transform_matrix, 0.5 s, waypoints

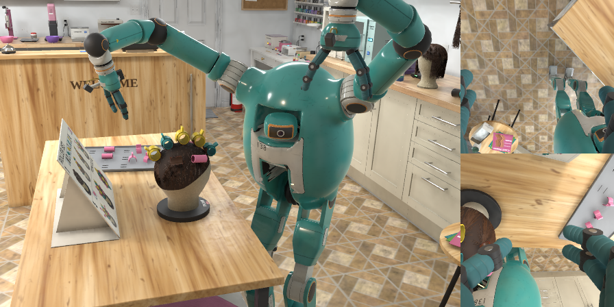R 426 -423 318, -35 1 -94, -41 -90 15, 53, tips 0 -36 145, 12 35 146, -12 34 147. L 468 314 497, 0 0 -100, 0 -100 0, 126, tips 0 75 145, 12 -74 147, -12 -74 147. Base. Camera 1510 698 722, -79 -51 -34, -55 84 2
right matrix: 0.840 -0.414 -0.350 0.426 -0.439 -0.898 0.010 -0.423 -0.318 0.146 -0.937 0.318; gripper: 0.053; thumb: 0.000 -0.036 0.145; index: 0.012 0.035 0.146; middle: -0.012 0.034 0.147
left matrix: 1.000 0.001 0.000 0.468 0.001 -1.000 0.002 0.314 0.000 -0.002 -1.000 0.497; gripper: 0.126; thumb: 0.000 0.075 0.145; index: 0.012 -0.074 0.147; middle: -0.012 -0.074 0.147
base: 0.000 0.000 0.000

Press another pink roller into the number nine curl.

right matrix: 0.800 -0.581 -0.153 0.365 -0.547 -0.809 0.214 -0.596 -0.248 -0.087 -0.965 0.247; thumb: 0.000 -0.035 0.146; middle: -0.012 0.035 0.147
left matrix: 1.000 0.001 -0.001 0.468 0.001 -1.000 0.003 0.315 -0.001 -0.003 -1.000 0.496
